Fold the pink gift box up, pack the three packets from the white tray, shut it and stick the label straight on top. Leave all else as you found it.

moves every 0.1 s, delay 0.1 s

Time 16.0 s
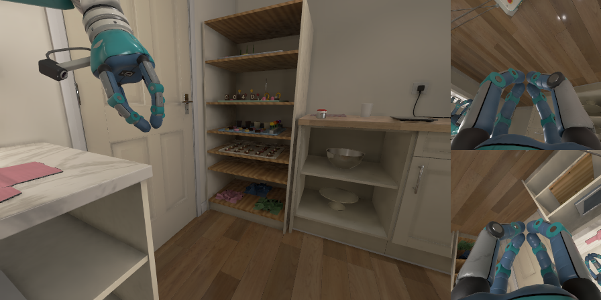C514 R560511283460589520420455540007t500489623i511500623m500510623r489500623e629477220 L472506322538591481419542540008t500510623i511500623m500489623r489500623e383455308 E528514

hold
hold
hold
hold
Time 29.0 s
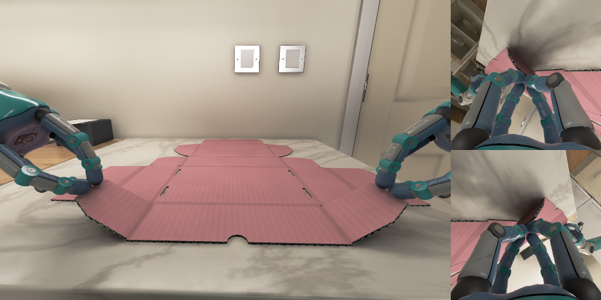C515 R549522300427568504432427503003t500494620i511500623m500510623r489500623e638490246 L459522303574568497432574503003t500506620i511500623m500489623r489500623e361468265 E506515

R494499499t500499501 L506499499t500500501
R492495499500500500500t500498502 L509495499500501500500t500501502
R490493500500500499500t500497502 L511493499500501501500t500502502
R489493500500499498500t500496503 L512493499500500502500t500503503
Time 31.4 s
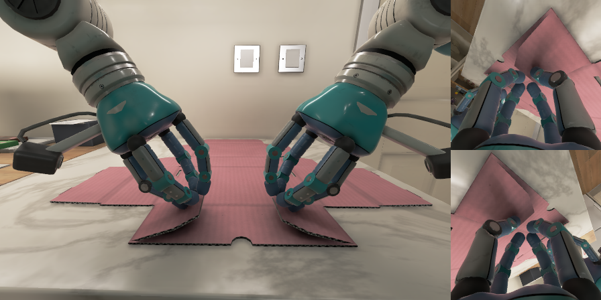C515 R517523301446584502416446504015t500482626i511500623m500510623r489500623e613486275 L490523301554584498416554504014t500516626i511500623m500489623r489500623e403438292 E506515

R506473499500500505500t500505498 L493474499500500495500t500496498
R508474499501500506500t500505498 L492475500500500495500
R511476499501500506500t500504498 L490476500500500494500t500498499
R512477499500500506500 L488477499500500494500
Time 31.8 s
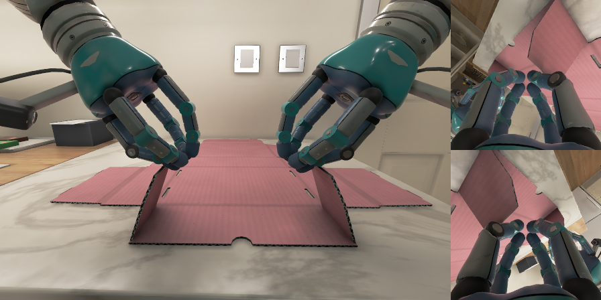C515 R521511301439579503421439503009t500488624i511500623m500510623r489500623e619482271 L486511301561579498421561504009t500512624i511500623m500489623r489500623e389439285 E506515

R509483499500500504500t500501499 L490484499500500496500
R504493499500500502500 L496492500
hold
hold
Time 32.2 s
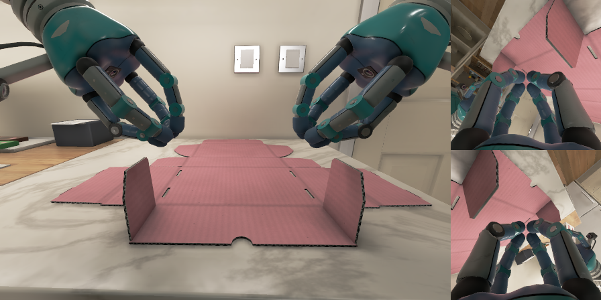C515 R523507301436577503423436503007t500489623i511500623m500510623r489500623e621481269 L484507301564577497423564504008t500511623i511500623m500489623r489500623e385440282 E506515

hold
hold
hold
L500500500
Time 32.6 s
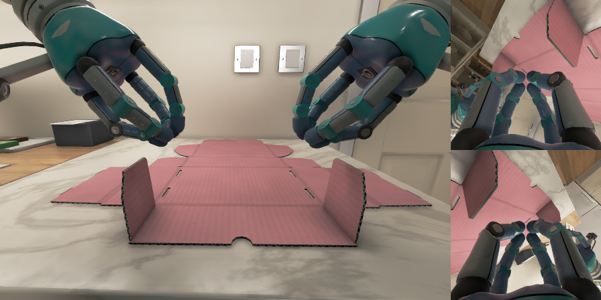C515 R523507301436577503424436503007t500489623i511500623m500510623r489500623e621481269 L484507301564577497423564504008t500511623i511500623m500489623r489500623e385440282 E506515

hold
hold
R513496519500500498500 L490496518500500502500
R525493538500499496500 L479493538500499504500
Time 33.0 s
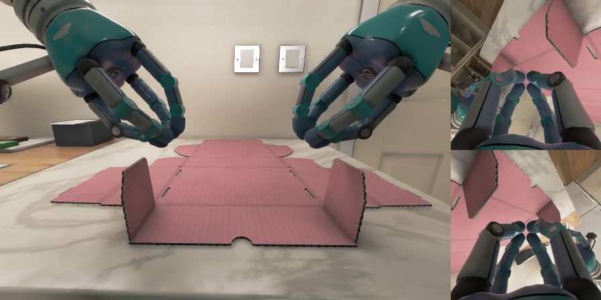C515 R526507304437577503423437503007t500489623i511500623m500510623r489500623e621481270 L482507305563578497422563504008t500511623i511500623m500489623r489500623e384442283 E506515

R529494545500499496500 L475495546500499504500
R528497545500499496500 L475497545500499504500
R529500545500500495500 L474500545500499505500
R529504547500500494500 L473504547501500506500
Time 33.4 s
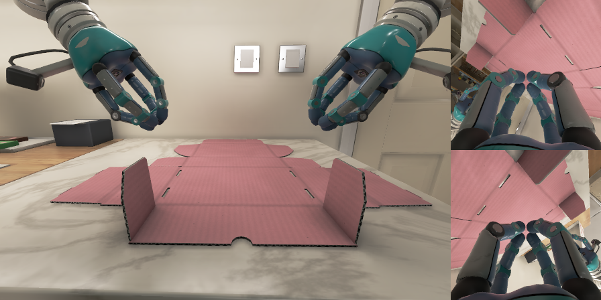C515 R537505322441581501419441503008t500489623i511500623m500510623r489500623e619480271 L472505323559581498419559502008t500511623i511500623m500489623r489500623e383445283 E506515

R529509548501500493500 L473509548501500506500
R529514546501500493500 L473513548501500506500
R523518540500500494500 L478518542500500506500
R517523534500501494500 L484523535500500506500
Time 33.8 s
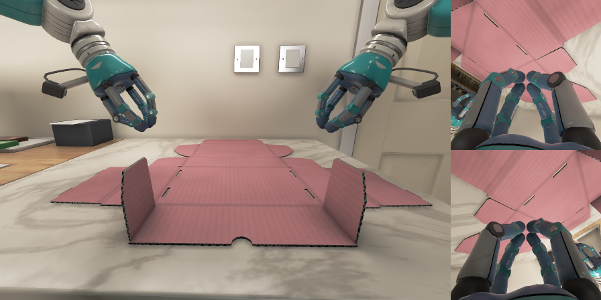C515 R551511344449586501414449502008t500489623i511500623m500510623r489500623e609478279 L460512346551586498414551503008t500511623i511500623m500489623r489500623e389452291 E506515

R511536527501501495500 L490535526501499505500
R506543519501500496500 L495544518501499504500
R502533509 L498533510501500503500
R500517502 L500517503
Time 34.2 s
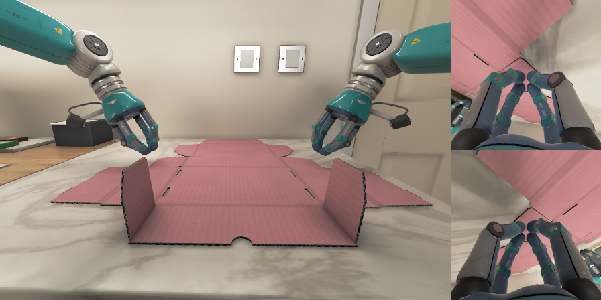C515 R555526353454589501411454502008t500489623i511500623m500510623r489500623e601482283 L457527355546589498411546503008t500511623i511500623m500489623r489500623e394459296 E506515

R499510498 L501509498
R498508499 L501508498
R499505500 L501505500
hold
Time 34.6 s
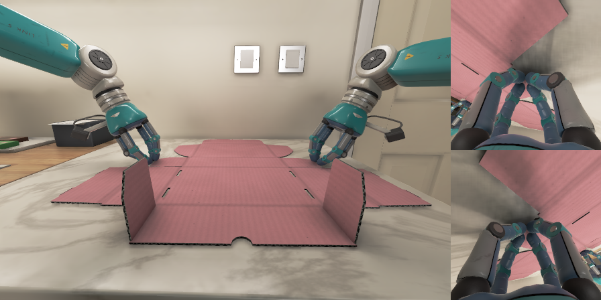C515 R554531354454589502411454502005t500492622i511500623m500510623r489500623e600485284 L457531355545589499411545503005t500508622i511500623m500489623r489500623e395463298 E506515

Rt500497501 L501501499t500504502
Rt500496502 Lt500505502
R499502499
R497501500t500495503 L505500500t500506503
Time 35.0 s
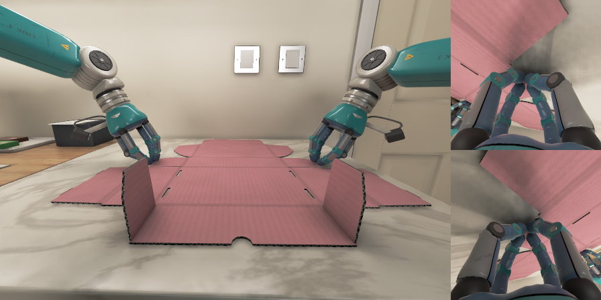C515 R554531354454589502411454502005t500492622i511500623m500510623r489500623e600485284 L457531355545589499411545503005t500508621i511500623m500489623r489500623e395463298 E506515

R494501501 L508500501t500506503
R492500501t500494503i500500501r500500501 L510500501t500506503
R492501501 L512501501t500506503
R492501501i501500501r499500501 L511501501i501500501
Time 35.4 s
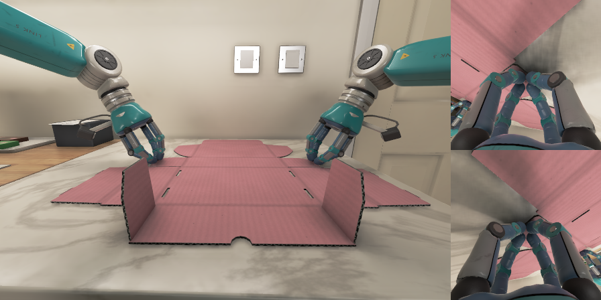C515 R552530354455589502411454502007t500490623i510500623m500510623r490500623e598485284 L461531356545589499411545503008t500511623i510500623m500489623r490500623e398463299 E506515

R493500501500500501500t500495502 L511501500499500498500
R494499501500500508500 L509500500499500492500
R497497501500500515500t500498501 L507499500499500485500t500500501
R498496501500500518500t500501500 L505498500500500482500t500497500
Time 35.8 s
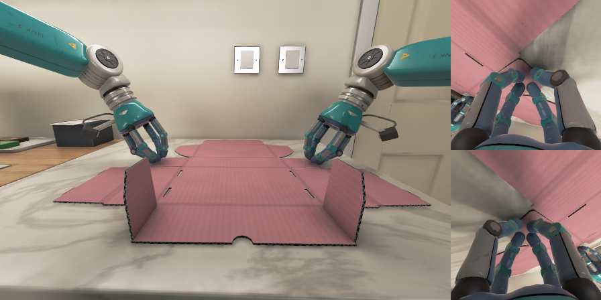C515 R552529355446584502416446503013t500484625i511500624m500510623r489500624e600487284 L462529356554584498416554502015t500517625i511500623m500489623r490500623e396465298 E506515

R498494501500500517500t500503500 L504496500500500482500t500495499
R497492500500500516500t500506499 L505493499500501484500t500493498
R495489499500500514500t500509497 L506490499500501486500t500491497
R492486498501499510500t500512495 L508486498500500490500t500488496
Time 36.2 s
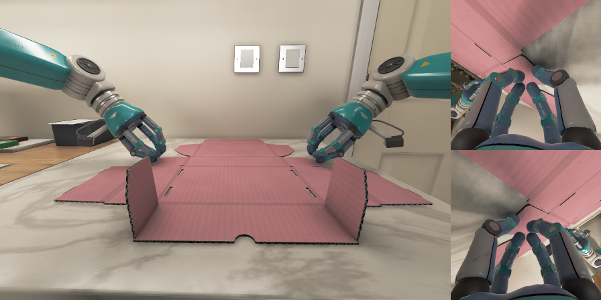C515 R552527355431572503428431503018t500479627i511500624m500510623r489500624e601490282 L462527356569572498428569502017t500520627i511500623m500489623r490500623e391470296 E506515

R489486498501499506500t500515494 L510486497500500494500t500486495
R489491498t500516494 L511491497500501496500t500485494
R489496498t500516494 L510496497t500484493
Rt500512495 Lt500486493
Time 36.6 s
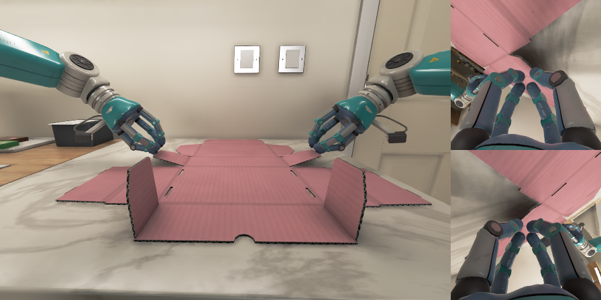C515 R552522355427568503432427502004t500492622i511500624m500510623r489500624e603490282 L462523357573568499432573502008t500511623i511500623m500489623r490500623e389471295 E506515

Lt500490495
Rt500503499i500500499r500500499 Lt500496498
Rt500502499 Lt500497499
Rt500501500 L509502497t500498500
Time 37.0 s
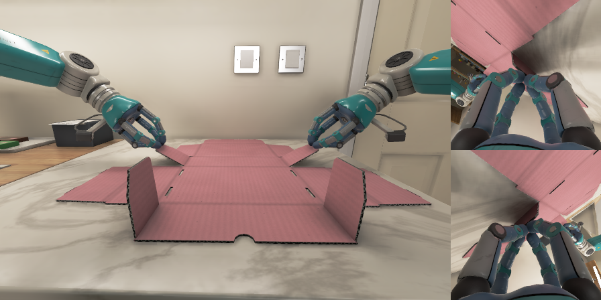C515 R552521355426568503432426502002t500494621i511500623m500510623r489500623e602490282 L462522357574568499432574502003t500506620i511500623m500489623r489500623e389471295 E506515

R489499499499499500500t500500501 L510498497499501500500i499500500
R487495499499499499500t500499501 L513495497499501501500t500499501
R486494499t500498502 L514494497500501501500t500500501
R486495499499500498500t500496502 L515494497500501502500t500502501
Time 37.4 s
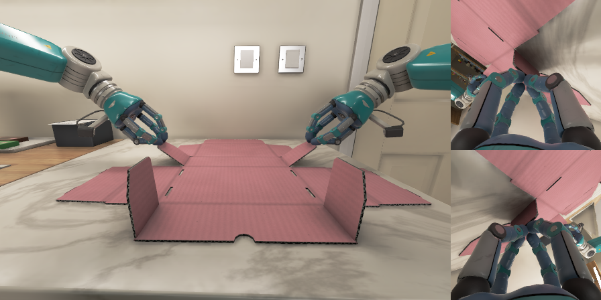C515 R550519355427569503431427502002t500495620i511500623m500510623r489500623e602489282 L464520357573569498431573502003t500506621i511500623m500489623r489500623e390470295 E506515

R485496499499500497500t500495503 L516495497499501503500t500503502
R484496499500499496500t500494504i500500501 L517496498499501504500t500504502
R482496499500499495500t500493505r501500501 L517497498500500505500t500505503i500500499
R481497499499499493500t500492505 L519498497500500506500t500506503
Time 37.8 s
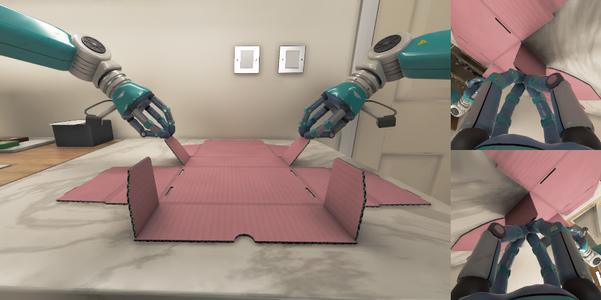C515 R546516355431572503428431502002t500495620i511500623m500510623r489500623e600486284 L468516357569572498428569503003t500506620i511500623m500489623r489500623e393466297 E506515

R479499499499500491500t500491505 L521499498499501509500t500507504
R476500499499500490500t500489505 L524500498499501511500t500509505
R472503499498500490500t500488506 L528502497499500510500t500510505e529486509
R469506499498500491500t500487506 L530506497499500508500t500511506
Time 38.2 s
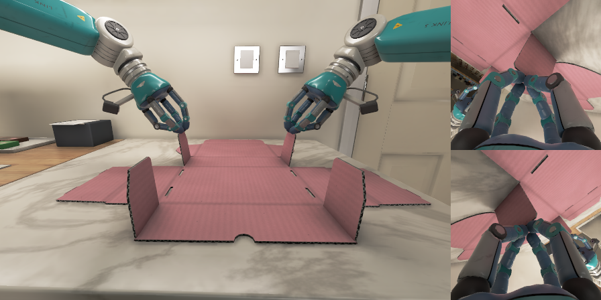C515 R537513355441580503420441502002t500495621i511500624m500510623r489500624e595481286 L477514356559581499419559503003t500505620i511500623m500489623r489500623e400460300 E506515

R470513499499500493500t500485506r500500499 L530512497500500507500t500512506
R473519499499500495500t500484506 L528519497500500505500t500514507i500500501
R477524499499500497500t500483507 L523525497499500503500t500516507
R482527500t500485506i500500499 L517528499499500502500t500515507
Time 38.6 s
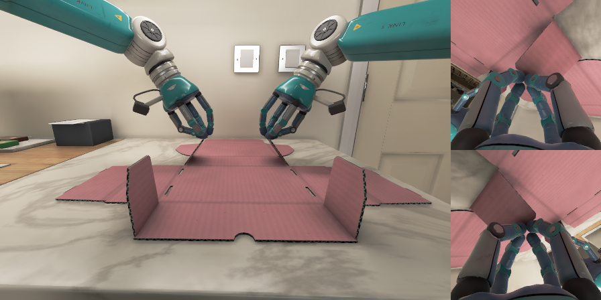C515 R523519355448585502415448502012t500485625i511500624m500510623r489500623e582480290 L491519355553585499415553503010t500513624i511500623m500489623r488500623e415459304 E506515

R489526500 L510526500t500509503
R492516499t500497501 L509515499t500503501
R497498498500500502500t500501500 L503498498501500498500t500500499
R498486498500500504500t500501500 L500486498500501496500t500501500
